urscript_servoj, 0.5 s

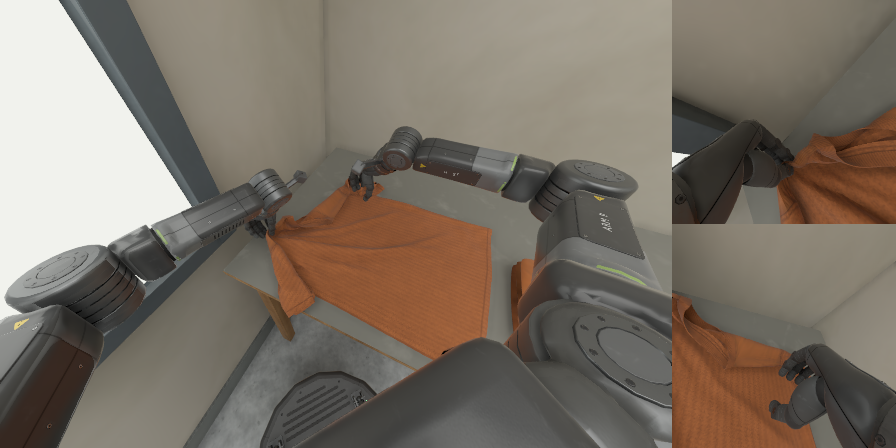R joints 81 66 -83 101 -117 56 -143, 532 -338 124, 0 0 -100, 100 9 0, 39, tips 15 21 124, 21 73 125, 4 75 125, -13 76 122, -27 78 110. L joints 79 0 -88 69 46 -89 95, 553 -48 62, -10 -5 -99, -90 -43 11, 0, tips 14 -40 125, 22 -52 126, 4 -52 126, -12 -48 122, -28 -49 109. Torso joints 287. Base. Head -25 46. Camera 87 -37 575, 59 -29 -75, -42 -91 2
servoj([1.4081, 1.1591, -1.4475, 1.7704, -2.0355, 0.9798, -2.4994]) # right
rq_move(153) # right
set_thumb([0.015, 0.021, 0.124]) # right
set_index([0.021, 0.073, 0.125]) # right
set_middle([0.004, 0.075, 0.125]) # right
set_ring([-0.013, 0.076, 0.122]) # right
set_little([-0.027, 0.078, 0.110]) # right
servoj([1.3732, 0.0082, -1.5279, 1.2017, 0.7947, -1.5616, 1.6601]) # left
rq_move(255) # left
set_thumb([0.014, -0.040, 0.125]) # left
set_index([0.022, -0.052, 0.126]) # left
set_middle([0.004, -0.052, 0.126]) # left
set_ring([-0.012, -0.048, 0.122]) # left
set_little([-0.028, -0.049, 0.109]) # left
set_torso([0.287])
set_base([0.000, 0.000, 0.0000])
set_head([-0.4362, 0.8040])

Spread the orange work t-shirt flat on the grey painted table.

servoj([1.3483, 0.9403, -1.4646, 1.4893, -1.9959, 0.8421, -2.6763]) # right
rq_move(143) # right
set_thumb([0.015, 0.018, 0.124]) # right
set_index([0.021, 0.076, 0.125]) # right
set_middle([0.004, 0.076, 0.125]) # right
set_little([-0.028, 0.077, 0.110]) # right
servoj([1.3735, 0.0082, -1.5277, 1.2027, 0.7949, -1.5627, 1.6607]) # left
set_thumb([0.019, -0.073, 0.109]) # left
set_index([0.019, -0.033, 0.117]) # left
set_middle([0.005, -0.042, 0.121]) # left
set_little([-0.027, -0.049, 0.109]) # left
set_base([0.000, 0.000, 0.0006])
set_head([-0.4384, 0.8042])
